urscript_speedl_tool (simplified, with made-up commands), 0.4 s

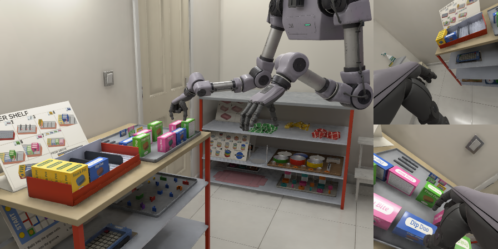R -47 420 1806, 0 100 0, -84 0 54, 36, tips 15 12 124, 24 81 126, 5 44 74, -11 40 66, -27 38 60. L 237 290 1130, 0 100 0, 97 0 25, 96, tips 15 12 123, 26 -105 124, 5 -106 125, -16 -106 122, -40 -102 103. Base. Camera 558, 0 25 97, 100 1 0

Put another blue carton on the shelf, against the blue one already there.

right: speedl(in_tool([0.000, 0.000, 0.000, 0.00, 0.00, 0.00]), a=5)
right: rq_move(159)
right: set_thumb([0.000, 0.000, 0.000])
right: set_index([0.000, 0.000, 0.000])
right: set_middle([0.000, 0.000, 0.000])
right: set_ring([0.000, 0.000, 0.000])
right: set_little([0.000, 0.000, 0.000])
left: speedl(in_tool([0.000, 0.000, 0.000, 0.00, 0.00, 0.00]), a=5)
left: rq_move(0)
left: set_thumb([0.000, 0.000, 0.000])
left: set_index([0.000, 0.000, 0.000])
left: set_middle([0.000, 0.000, 0.000])
left: set_ring([0.000, 0.000, 0.000])
left: set_little([0.000, 0.000, 0.000])
set_base([0.003, 0.002, 0.004])
